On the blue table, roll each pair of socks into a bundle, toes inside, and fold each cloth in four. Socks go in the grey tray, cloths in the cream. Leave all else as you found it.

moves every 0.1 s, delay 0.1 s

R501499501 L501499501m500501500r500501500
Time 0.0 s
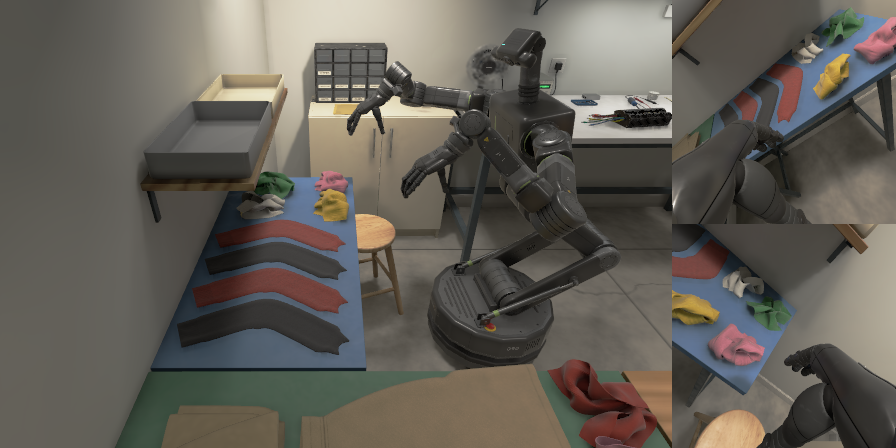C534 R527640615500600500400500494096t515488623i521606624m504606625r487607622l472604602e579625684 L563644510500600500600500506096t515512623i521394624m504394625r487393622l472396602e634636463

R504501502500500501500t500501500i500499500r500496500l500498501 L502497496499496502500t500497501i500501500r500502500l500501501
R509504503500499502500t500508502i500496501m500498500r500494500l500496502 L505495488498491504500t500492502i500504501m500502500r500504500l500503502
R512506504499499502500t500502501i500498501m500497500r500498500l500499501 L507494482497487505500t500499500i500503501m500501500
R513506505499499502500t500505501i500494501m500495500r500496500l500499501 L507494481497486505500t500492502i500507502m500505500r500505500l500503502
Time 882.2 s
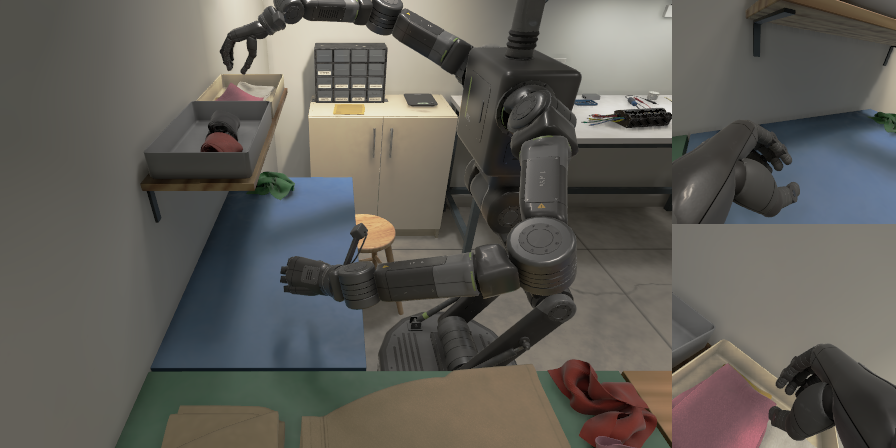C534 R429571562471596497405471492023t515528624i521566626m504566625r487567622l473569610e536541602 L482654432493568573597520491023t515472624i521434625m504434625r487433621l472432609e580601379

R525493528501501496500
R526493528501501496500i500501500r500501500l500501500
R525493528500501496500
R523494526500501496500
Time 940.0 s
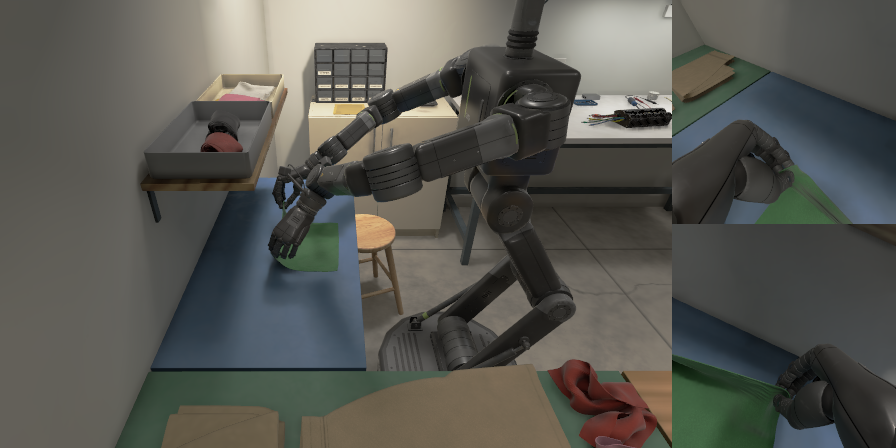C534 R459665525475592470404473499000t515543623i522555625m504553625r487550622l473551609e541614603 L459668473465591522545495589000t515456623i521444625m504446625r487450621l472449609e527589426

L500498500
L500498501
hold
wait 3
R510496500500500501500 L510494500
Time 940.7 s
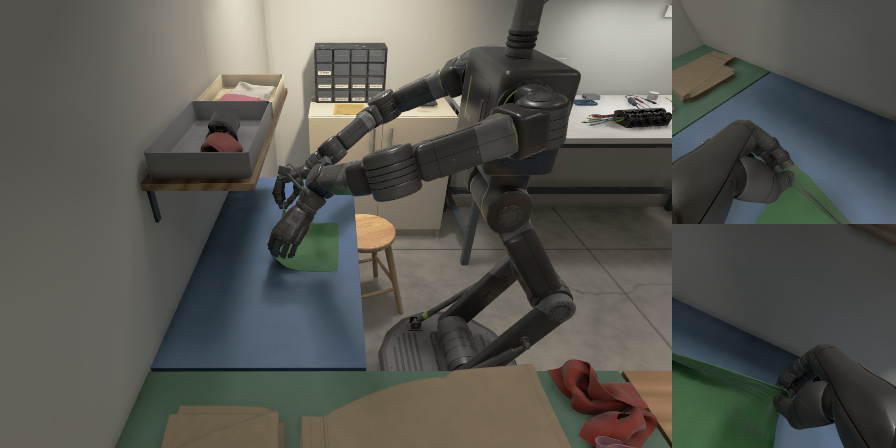C534 R459665525475592470404473499000t515543623i522555625m504553625r487550622l473551609e541613603 L459668473465591522545495589000t515456623i521444625m504446625r487450621l472449609e527589427

R519494501501501502500 L518488501
R523494501502501502500e507501510 L522485501
R523494500501501502500e506501509 L522487501
R524497500501500503500e510505509 L523493501498498497500e500494498
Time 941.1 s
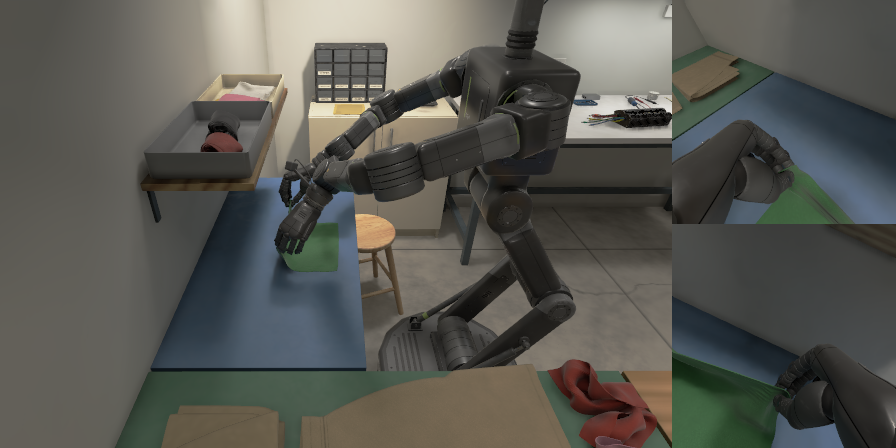C534 R465664526472592472404471500000t515543623i522555625m504553625r487550622l473551609e544614606 L465664474465591522545495589000t515456623i521444625m504446625r487450621l472449609e527587423

R526499501500500504500e514508510 L524497502497495494500e498495504
R527500502500500505500e516509510 L525499503497494492500e497498507
R527502502500500506500e516510509 L526501503497494492500
R525505501500500506500 L524505502
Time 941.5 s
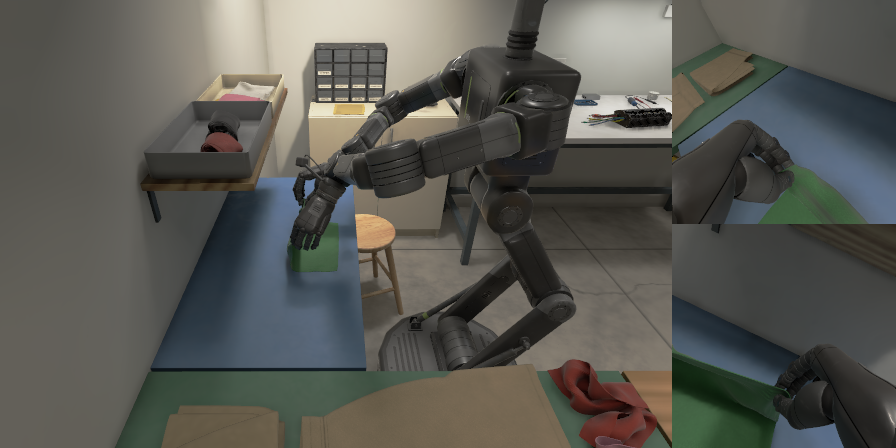C534 R476663526467590472406466500000t515543623i522555625m504553625r487550622l473551609e550617611 L475662474471594517539495592000t515456623i521444625m504446625r487450621l472449609e527585424

R523511501500500506500 L522511501
R522513500500500506500 L521513500
R522514500500500506500 L521513500
R519515501500500505500 L518514501
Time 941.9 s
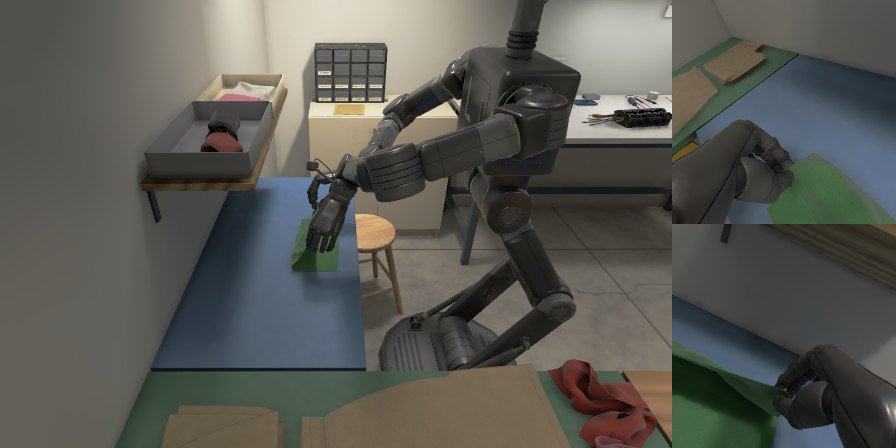C534 R485667527459587472410457500000t515543623i522555625m504553625r487550622l473551609e557623613 L485666475474595515536495593000t515456623i521444625m504446625r487450621l472449609e527588424

R515516501500500505500 L514515501e505519499
R514517501500500505500 L513517501e506521499
R513516500500500505500 L512516500e504515501
R510513500500499504500 L510512500499500499500
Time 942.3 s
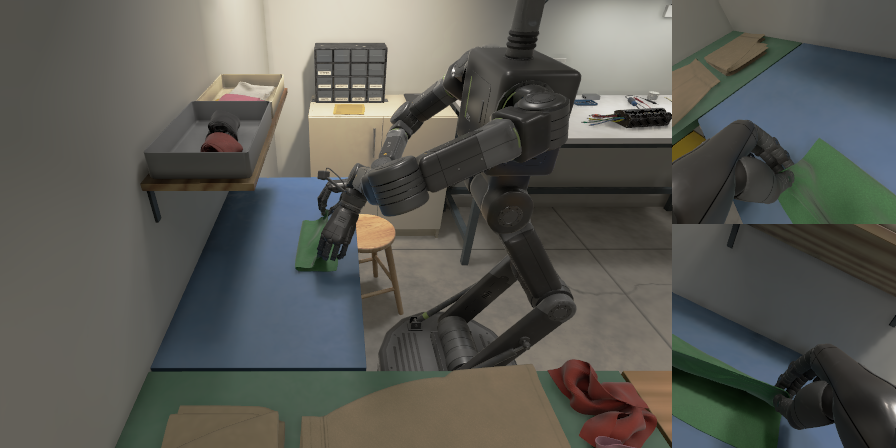C534 R492674527452583472413450500000t515543623i522555625m504553625r487550622l473551609e564628613 L492673475474595515536495593000t515456623i521444625m504446625r487450621l472449609e529595423

R507510500500499503500 L507509501499500497500
R505507500500499502500 L505507501499500497500
R505507500500499502500 L505506500499500497500
Re500500499 L504503499
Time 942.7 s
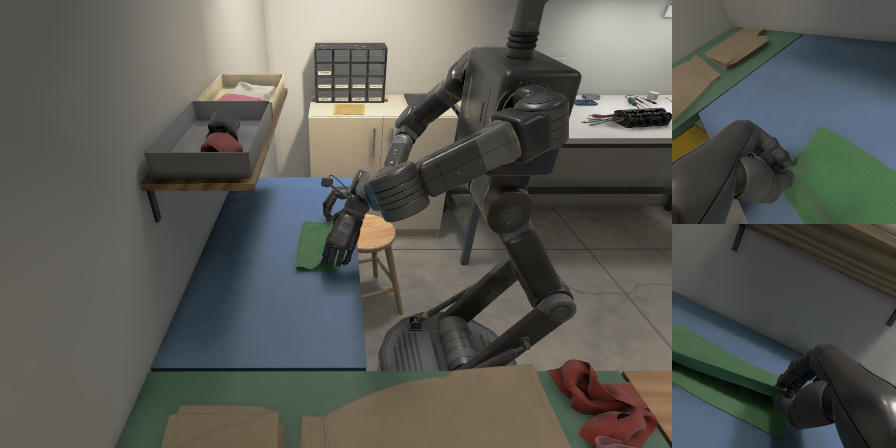C534 R495679528449581472416446499000t515543623i522555625m504553625r487550622l473551609e568631612 L495678476477596514536495593000t515456623i521444625m504446625r487450621l472449609e530598425

hold
hold
hold
hold
hold
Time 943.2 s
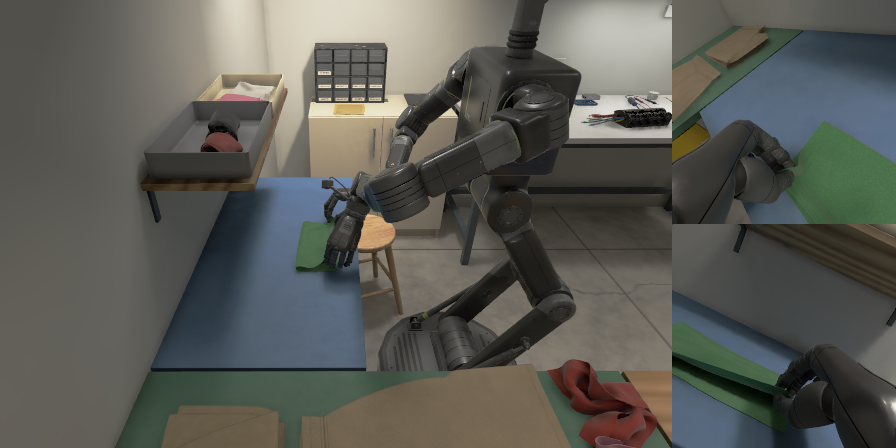C534 R496680528448580471416445499000t515543623i522555625m504553625r487550622l473551609e568631612 L496679476479597513536495593000t515456623i521444625m504446625r487450621l472449609e530599425

R500499500
hold
R500499500
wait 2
R502499500
R504499501
R506499501
R506499500
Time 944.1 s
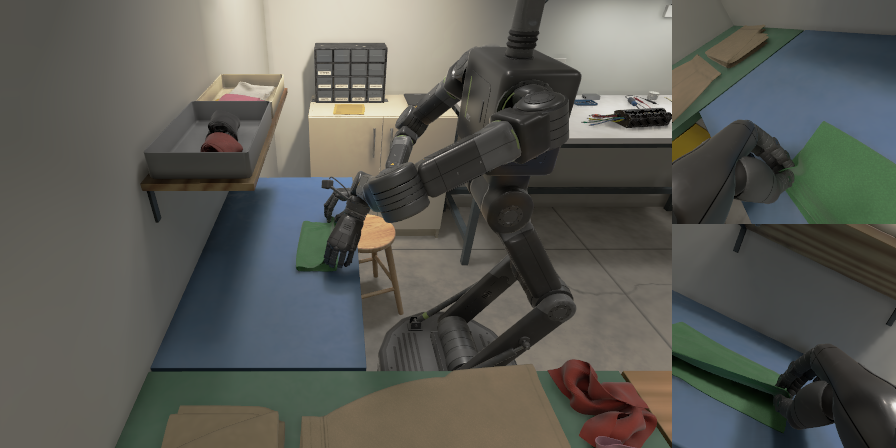C534 R496680528448580471416445499000t515543623i522555625m504553625r487550622l473551609e568631613 L496679475479597513536495593000t515456623i521444625m504446625r487450621l472449609e530599425

R505499500
R505500500
hold
hold
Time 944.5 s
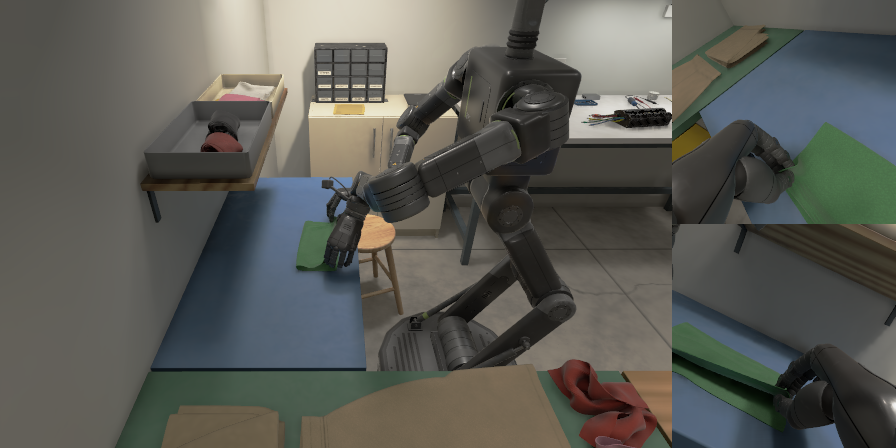C534 R498680528448580471416445499000t515543623i522555625m504553625r487550622l473551609e569631613 L496679476479597513536495593000t515456623i521444625m504446625r487450621l472449609e530599425

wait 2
R500498500t501508497i499493498m500498499l500501500 L500500499t502491496
Rt500502500i499497499m500501500r500504500l499504500 L500500498t501497499i500504499m500500499r500496500l500496500
R500497500t500494501i499501500m500504500r500508500l499508500 L500499497t501506501i500499500m500496500r500492500l501494500
Rt500493502i500502500m500505501l500505500 L500499497t500507501
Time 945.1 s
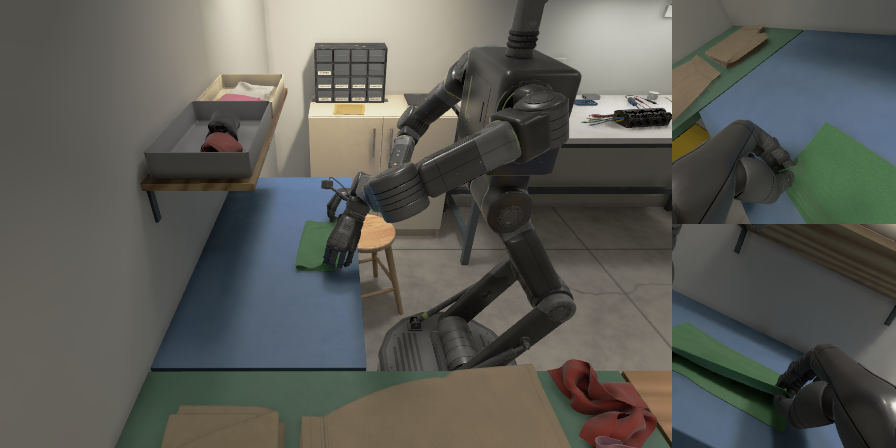C534 R498680528448580471416445499000t515543623i521555626m504553625r487550622l473553609e569631613 L496680475479597513536495593000t515457623i521444625m504446625r487450621l472448609e530599425

R500498500t500489502i500505500m500507501r500508500l500507500 L500499497t501511501i500495500m500493500r500492500l500492500
R500498500t500495501i500503500m500503500r500503500 L500499498t500505501i500497500m500498500r500497500l499495500
R499497500t500494500i500505500m500505500r500505500l500507500 L500499498t500506500i500495500m500495500r500494500l500493500
Rt500499500i500501500m500501500r500502500l500503500 L500499498t500502500m500498500r500497500l500496500
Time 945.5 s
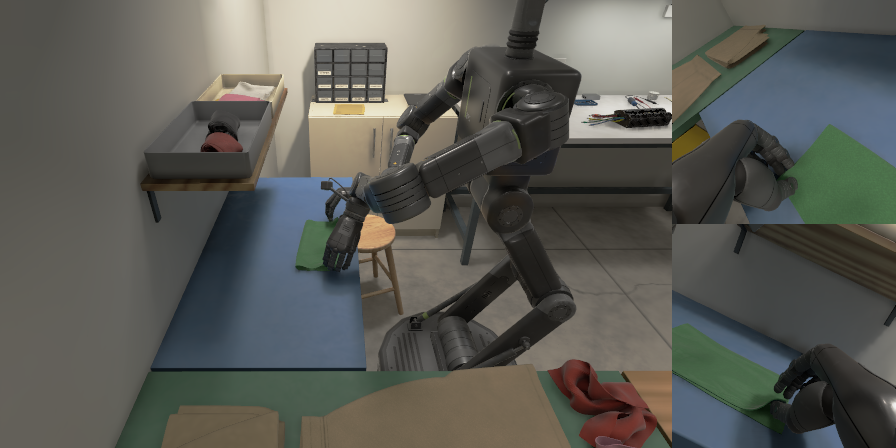C534 R498680528448580471416445499011t515534625i521559625m504560625r487560621l472561609e569631613 L495680474479597513536495593011t515466624i521441625m504440625r487441621l473439609e530599424

R500498499t500496500i500505500m500505500r500505500l500505500 L500499498t500504500i500495500m500495500r500495500l500495500
R501498499m500503500 L500499498t500503500
R507497500 L500495498
R513496500 L500491498l500499500
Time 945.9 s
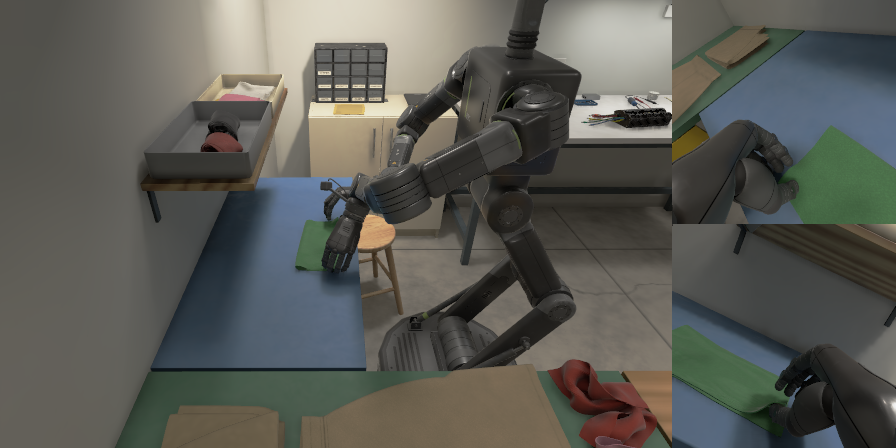C534 R497679528448580471416445499017t515531625i521563625m504563625r487563621l472566609e569631613 L495680473479597513536495593017t515469624i521437625m504437625r487436621l472434609e530598423

R516496500 L501489498
R517496500 L501490498
R517496499e504500503 L501490499
R515496499e503499503 L501490499
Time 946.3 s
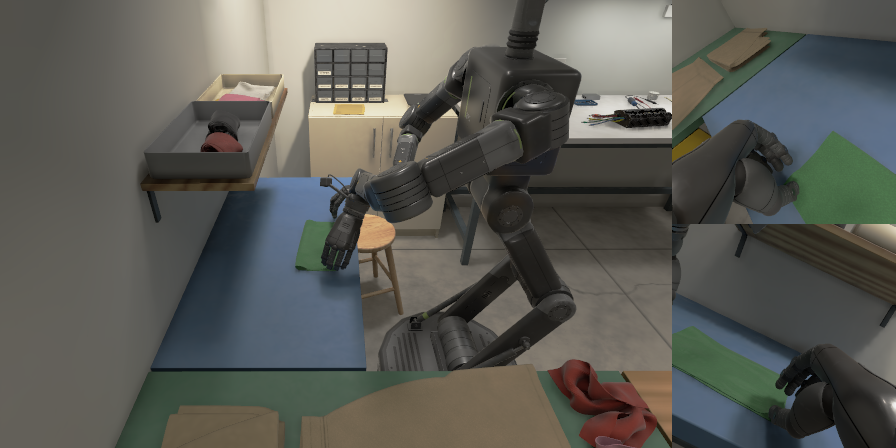C534 R503678528448580471416445499020t515529625i521565625m504565625r487565621l472567609e572631615 L495676473479597513536495593021t515471624i521435625m504435625r487435621l472433609e530597422

R508497500
hold
hold
L500499500
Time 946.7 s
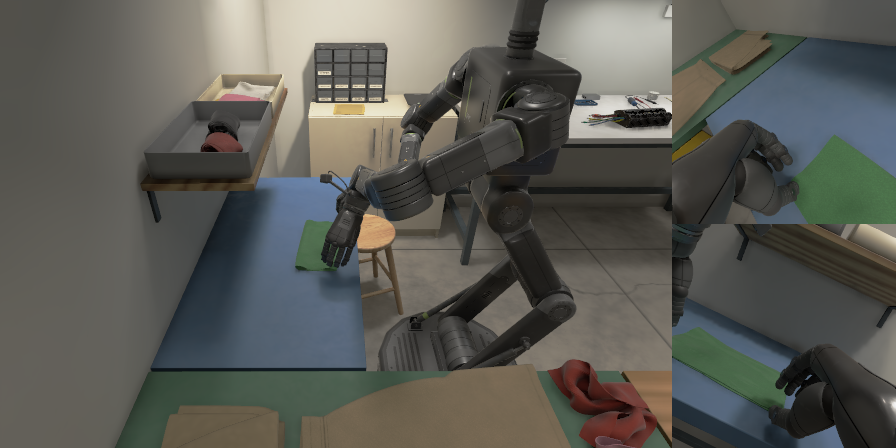C534 R507677528448580471416445499020t515529625i521565625m504565625r487565621l472567609e573631616 L495674472479597513536495593021t515471624i521435625m504435625r487435621l472433609e530595421

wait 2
R500491500501497499500t500499500i500501500m500501500r500501500l500501500 L500493494500504502500
R499483501502493498500t500498500m500502500r500502500 L498486488500508503500t500501500r500499500l500499500e504485483
R498480502503491498500i500502500m500502500l500502500 L497484485500510504500e506482479
R498481502503491498500t500498500 L497485486500510504500i500499500m500499500
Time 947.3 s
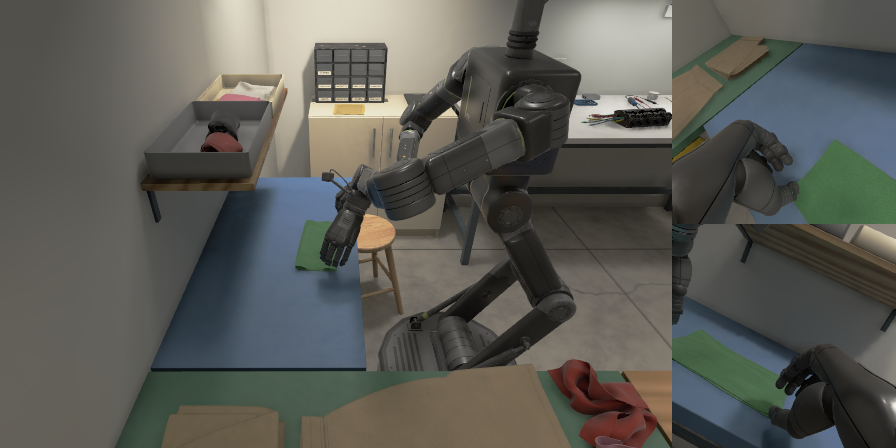C534 R507673528450581470416446494022t515529625i521565625m504565625r487566621l472568609e572628618 L494671470477596514541496591021t515471624i521435625m504435625r487435621l472433609e531592417

R497481502503492498500t500498500i500502500m500502500r500502500l500502500 L498485486501510503500
R497481502503492498500 L497484486501510503500
R498481502502491498500t500498500i500502500m500502500r500502500l500502500 L497484486500509504500
R497482502502491498500 L497486486500509504500t500501500r500499500
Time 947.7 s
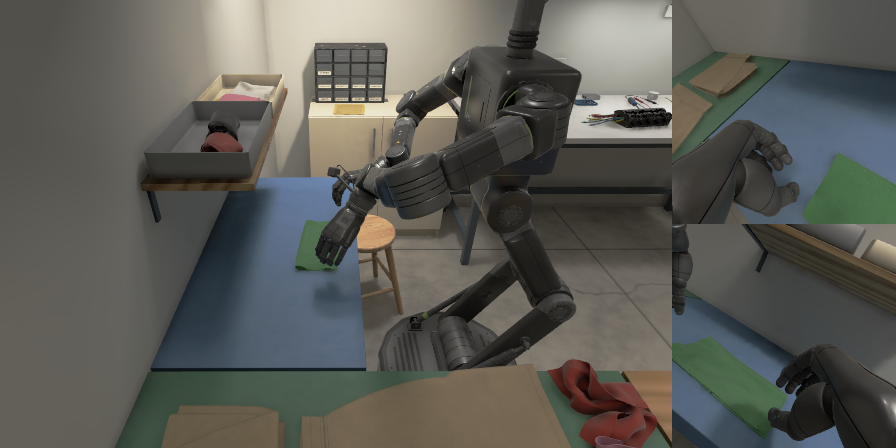C534 R506667529456584468416449482025t515527625i521567625m504567625r487568622l472570609e568620624 L493665465475595518553498585022t515472624i521435625m504434625r487434621l472432609e535586408

R494486498503489498500t500498500i500502500m500502500r500502500l500502500 L496489482501510505500
R491490495504487499500 L496492477503510506500i500499500l500499500
R489493494504486500500t500497500i500502500m500502500r500502500l500502500 L496494475503510506500
R488493494504486500500e483480500 L496494475503510506500e531499470
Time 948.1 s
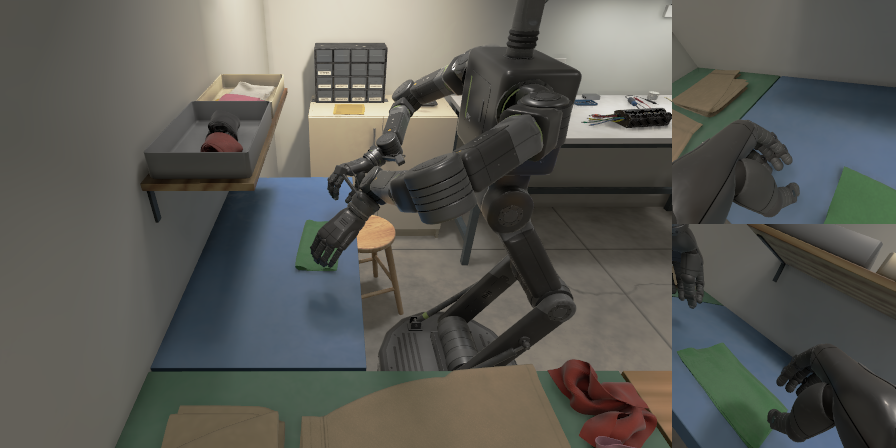C534 R504660529464587466418453467029t515525625i521569625m504569625r487570622l472572609e564611627 L491660458472593523565501576023t515472624i521434625m504434625r487433621l472432609e543582397

R488493494504486500500i500502500m500502500r500502500l500502500e481479499 L496493476503510506500e533500472
R489493493503486500500t500498500e481478497 L496493475503509506500t500501500m500499500e532498474
R489493493503486500500i500502500m500502500r500502500l500502500 L495493476503509506500e531496479
R488492494504486500500 L495494476503510506500m500499500r500499500l500499500e531496481
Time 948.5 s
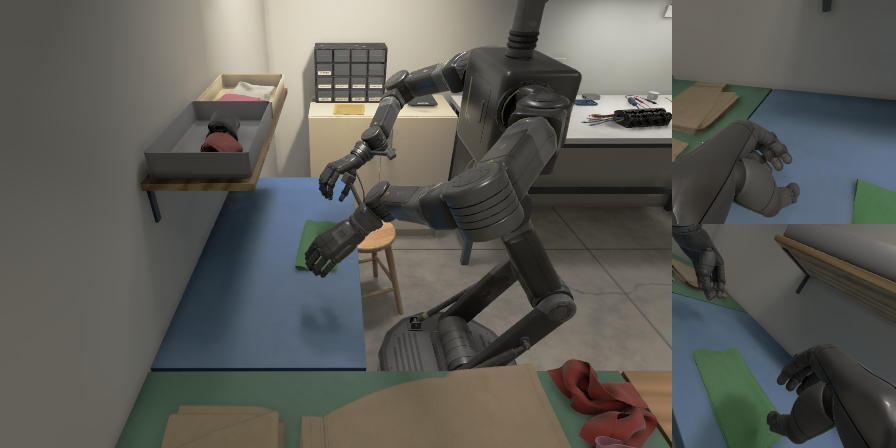C534 R499658526472589464429455446034t514522625i521572625m504572625r487572622l472574609e557603627 L488657446468589533577504564024t515473624i521433625m504434625r487433621l472431609e557581385

R489493495504486500500t501498500i500502500m500502500r500502500l501503500 L496495476503510506500e529496484
R489493494503486500500 L496494475503509506500i500499500m500499500
R489493494503487500500t500497500i500502500m500502500r500502500l500502500 L495493476503509506500
R490494495504488500500t500498500 L496494478503509506500
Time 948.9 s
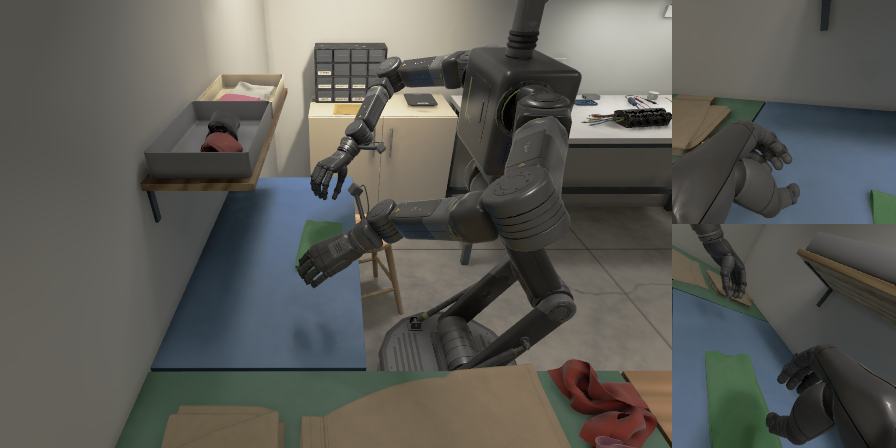C534 R494655523480591463442459430038t515520625i521574625m504574625r487574622l473576609e547591623 L486655436465584542585509553025t515473624i521433625m504433625r487432621l472430609e570580378

R493495497503492500500 L498496486502506504500
hold
hold
hold
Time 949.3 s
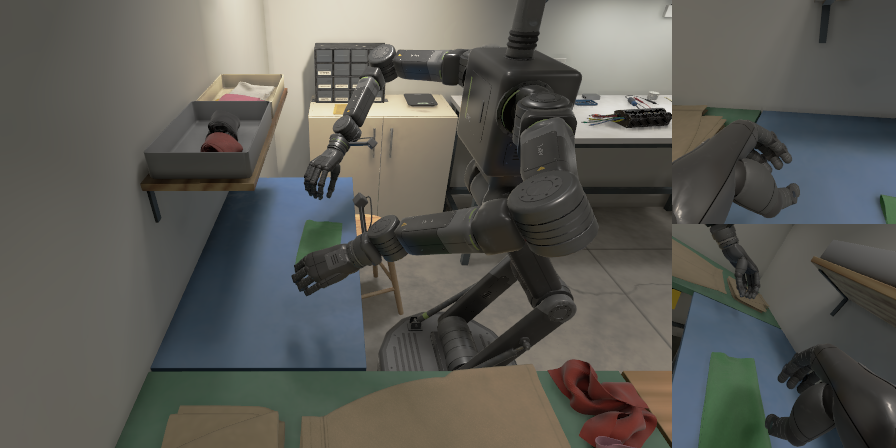C534 R490653521484592465451462422041t515519625i521575625m504575625r487575622l472577609e540581618 L485653430465581547588512545026t515473624i521433625m504432625r487432621l472430609e576579375

hold
hold
L501499501
R502500501
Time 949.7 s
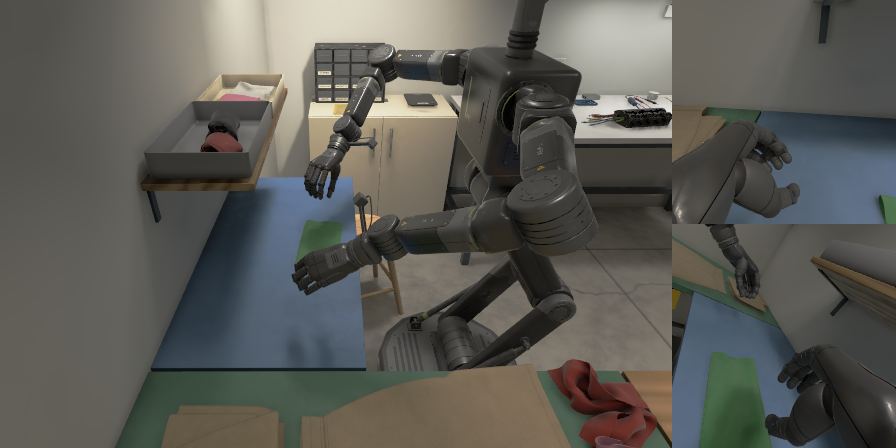C534 R491653521484592465451461422041t515519625i521575625m504575625r487575622l472577609e541582619 L485653430465581547588512545026t515473624i521433625m504432625r487432621l472430609e576579375

hold
hold
hold
R500504494502495500500t500499500i500501500m500501500r500501500l500501500
R500509488506491499500l500502500
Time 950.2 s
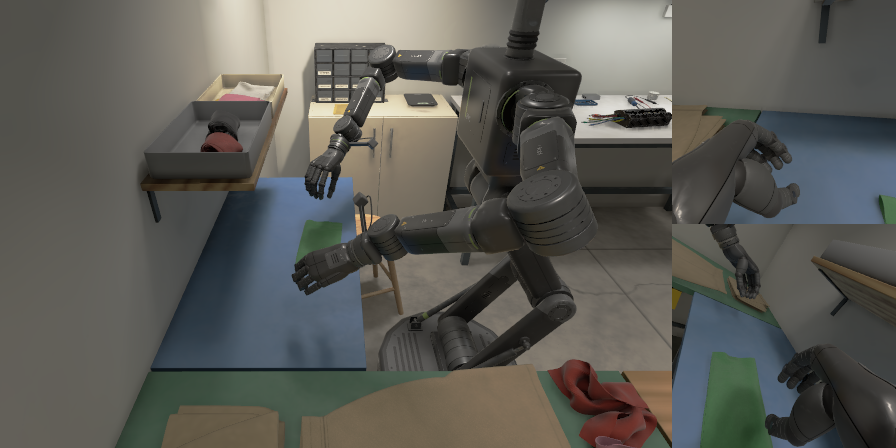C534 R491654521484592465451461422041t515519625i521575625m504575625r487575622l472577609e541582619 L485653430465581547588512545026t515473624i521433625m504432625r487432621l472430609e576580375

R499511485507489499500i500501500m500501500
R498511485507489499500t500498500i500501500m500501500r500501500
R499511485507489499500i500501500 L501499501
R500511486508489499500i500502500m500502500r500502500l500501500
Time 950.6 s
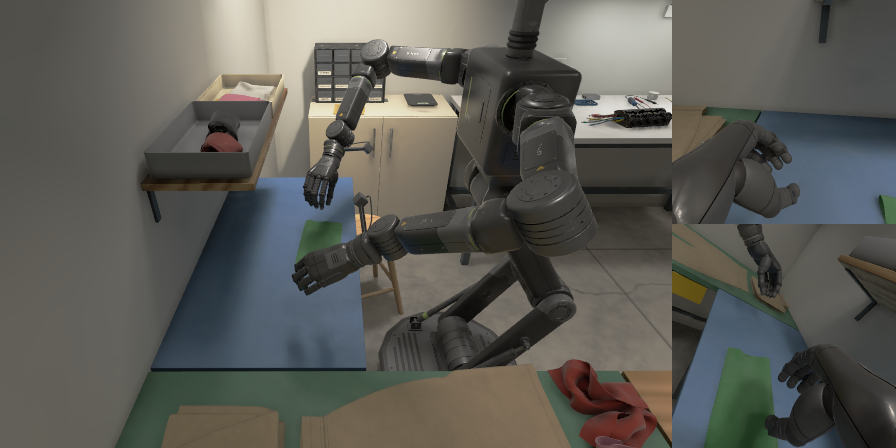C534 R490659515490595471463470412043t515518625i521576625m504576626r487576622l472579609e532575607 L485653430465581547588512545026t515473624i521433625m504432625r487432621l472430609e576580375

R500511486508489499500i500501500m500501500
R499511486507489499500t500499500i500501500m500501500l500502500
R499511486507490499500i500501500m500501500
R500511486507490499500
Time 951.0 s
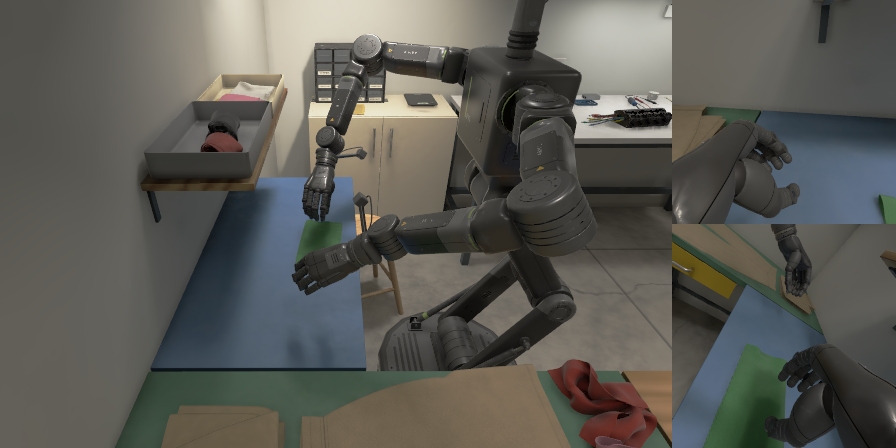C534 R490664509496598481478481404046t515516625i521577625m504578626r487578622l472580610e524569591 L485653430465581547588512545026t515473624i521433625m504432625r487432621l472430609e576580375

R500515488508491499500 L501498501
R500520490508494499500e494507467
R500522491508495499500e496512471
R501522492508495500500e497513472
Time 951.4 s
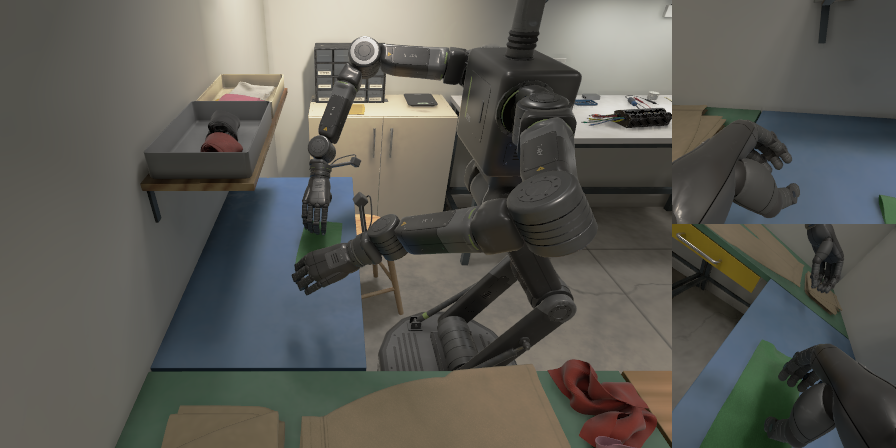C534 R490672504500600492490492401047t515516625i521578625m504578626r487578622l472581610e520569575 L485653430465581547588512545026t515473624i521433625m504432625r487432621l472430609e576580375

R500519495505497500500e499515483
R501518499e500519496
R501512501e500516501
R501506501e500510501
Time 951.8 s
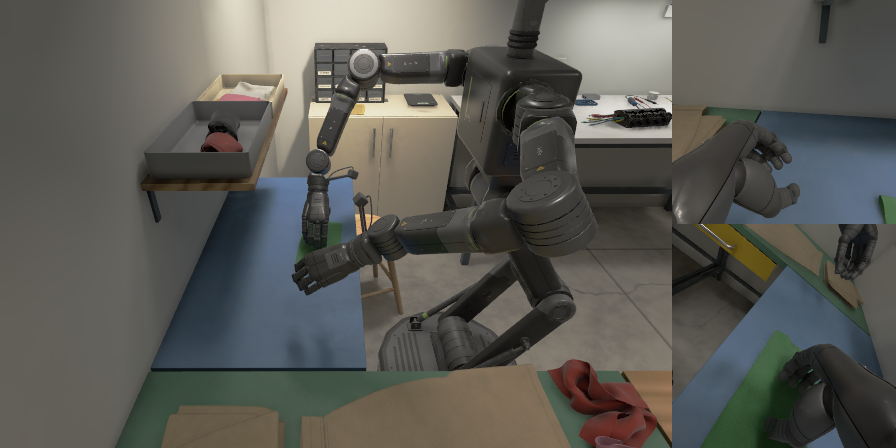C534 R489681502501600500495500400047t515516625i521578625m504578626r487578622l472581610e520576568 L485653430465581547588512545026t515473624i521433625m504432625r487432621l472430609e576579376

R500503501e500507500
R502504501e500507501
hold
hold
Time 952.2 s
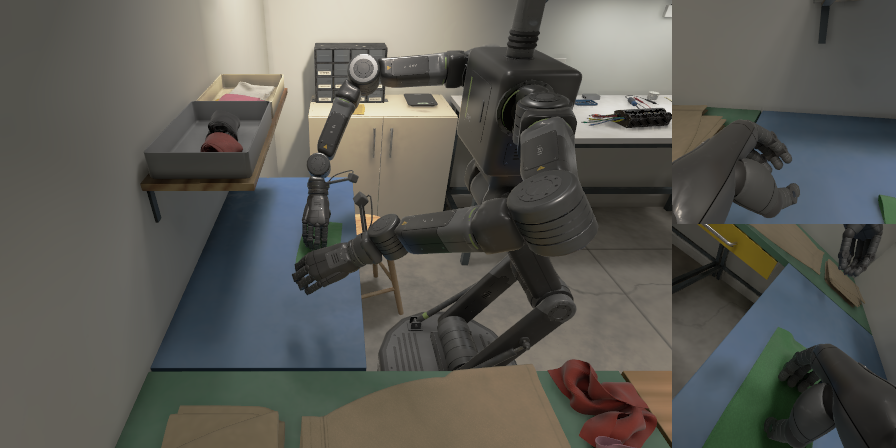C534 R489683502500600500495500400048t515515625i521578625m504578625r487578622l472581610e520579569 L485653430465581547588512545026t515473624i521433625m504432625r487432621l472430609e576579375

hold
hold
Rt501503500i500499500m500499500r500495500l500496500
Rt501508499i500496500m500498500r500494500l500494500
Rt501512498i500494499
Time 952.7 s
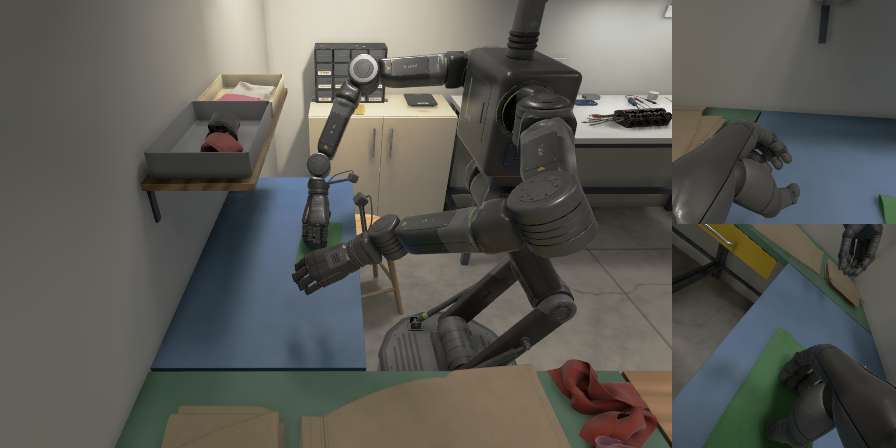C534 R489683502501600500495500400047t515515625i521578625m504578625r487576622l472579610e520579569 L485653430465581547588512545026t515473624i521433625m504432625r487432621l472430609e576580375

Rm500497500l500496500
R501503502t501510498i500494499m500496499r500498500l500497500
Rt500505500m500496500r500497500l500497500
Rt500501500l500497500
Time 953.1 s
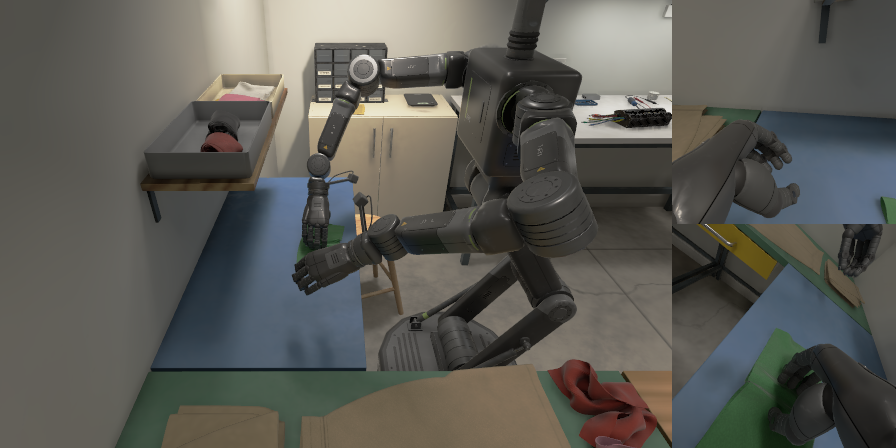C534 R489683501501600500495500400030t516527623i521572624m504574624r487572622l472573610e520579569 L485653430465581547588512545026t515473624i521433625m504432625r487432621l472430609e576580375

Rr500497500l500497500
Rt500499501i500499501m500499501r500497500l501497500
hold
Rt500505499i500496500m500497500
Rt500508498i500495499m500496499r500498500l500498500
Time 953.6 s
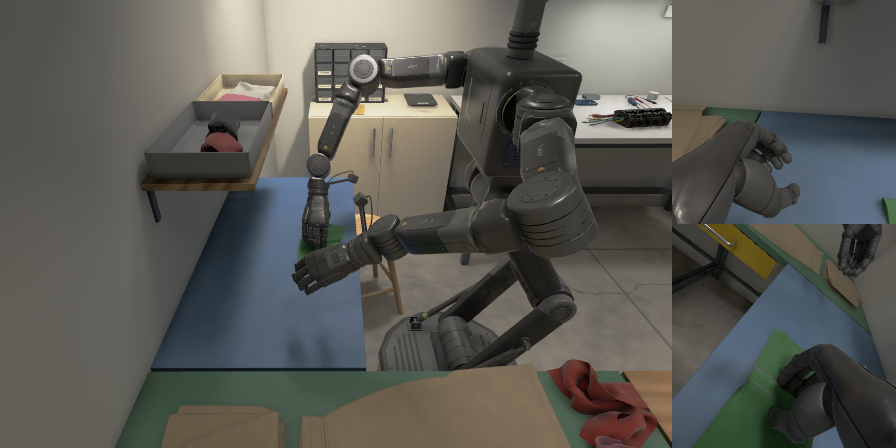C534 R489683501500600499495499400027t516528623i521570625m504572625r487568622l473569610e520580569 L485653430465581547588512545026t515473624i521433625m504432625r487432621l472430609e576580375

Ri500495499m500496500
Rt500506499i500496499m500497500r500498500l500498500
R502502502t500505499i500496499m500497500r500498500l500498500
Rr500498500l500498500
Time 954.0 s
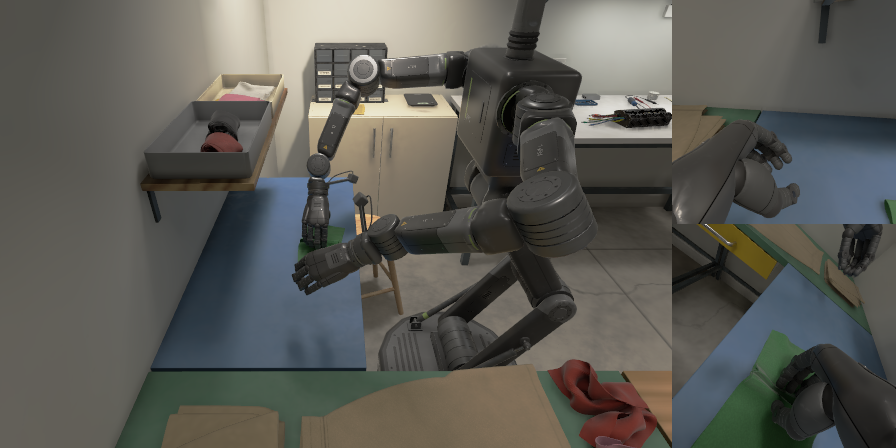C534 R489683501501600500495500400015t516535622i521565624m504567624r487565622l473567610e520580569 L485653430465581547588512545026t515473624i521433625m504432625r487432621l472430609e576580375

Rt500504499i500497500m500498500r500498500l500498500
Ri500497500r500498500l500498500
hold
Rt500503500i500497500m500498501r500498500l500498500
Rt500504500i500497500
Ri500496499m500498500r500498500
Rt501505499i500495499m500498500r500498500l500498500
Rt501506498m500497499r500497500l500498500
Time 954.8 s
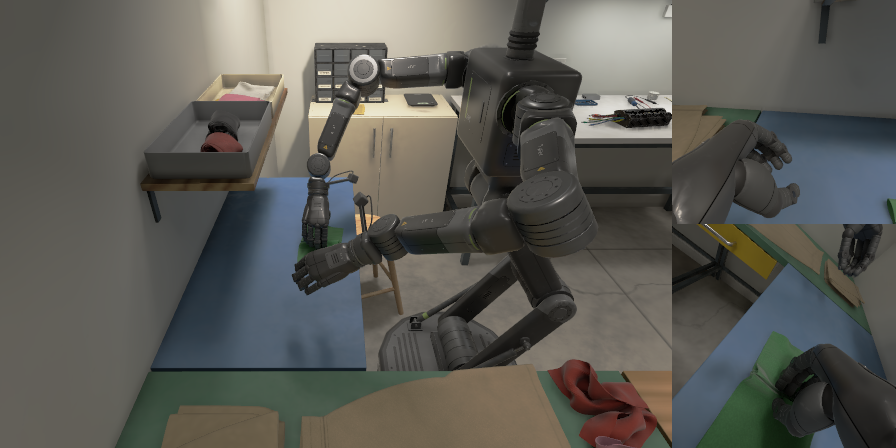C534 R489683501500600500495500400009t515538622i521562624m504563624r487562622l473563610e520579569 L485653430465581547588512545026t515473624i521433625m504432625r487432621l472430609e576580375

hold
Ri499495499m500498500l500499500
Rm500498500
Rl500499500
Ri500495499m500498500r501499500
hold
Rr500498500
Rt501506498m500498499l500499500
Ri500495498
R502502502
R502497502i500495499
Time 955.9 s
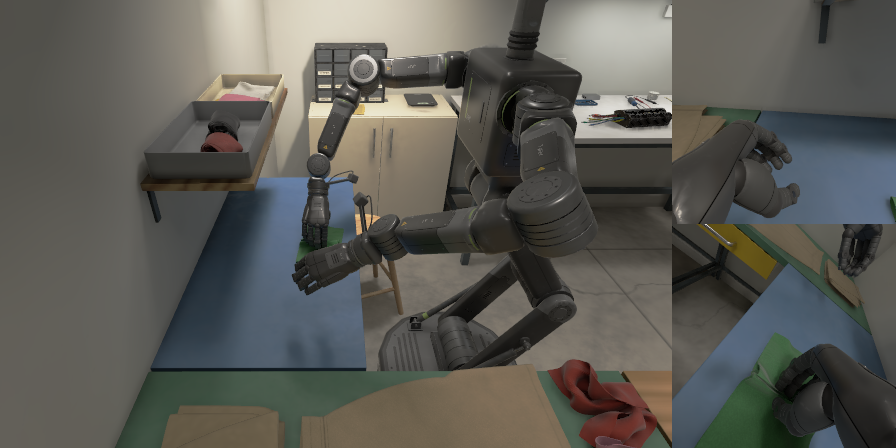C534 R489683501501600500495500400007t516539622i521561624m504561624r487558622l472560610e520579569 L485653430465581547588512545026t515473624i521433625m504432625r487432621l472430609e576580375

R502491502
R501487502e500492505
R501485501m500498500
R501485501t500507498i500495498
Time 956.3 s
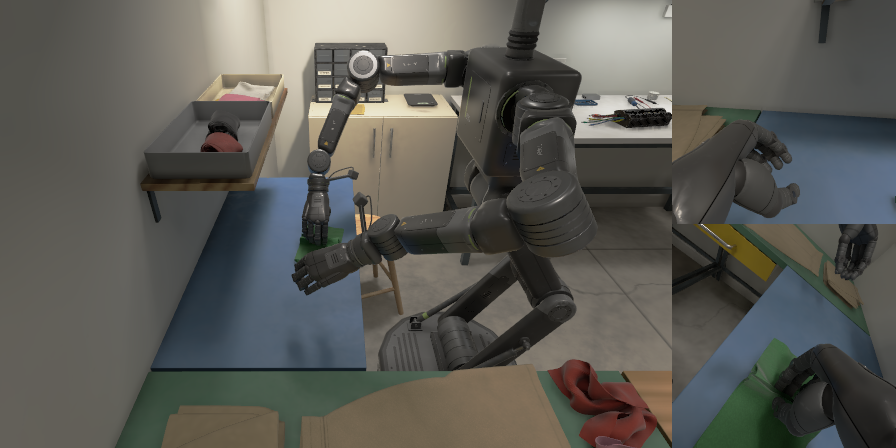C534 R490679502501600500495500400007t516539622i521560625m504561624r487558622l472560610e520577570 L485653430465581547588512545026t515473624i521433625m504432625r487432621l472430609e576579375

R501486501
R501491501i499494498m500498499r500499500l500499500
hold
hold
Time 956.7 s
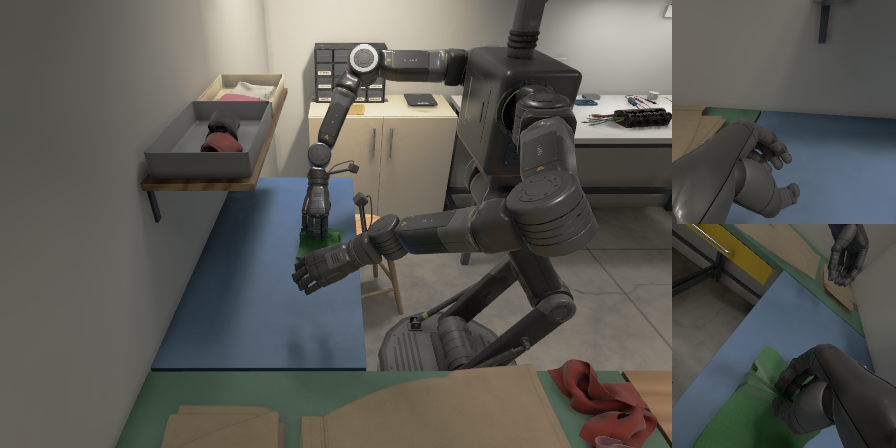C534 R490675502501600500495500400006t516539622i521560625m504561624r487558622l472559610e520573571 L485653430465581547588512545026t515473624i521433625m504432625r487432621l472430609e576579376

Rt501507498
hold
R501495500e500501503
R501490501498500500500m500497500r500499499e501500510
R501486502497501501500e502496514
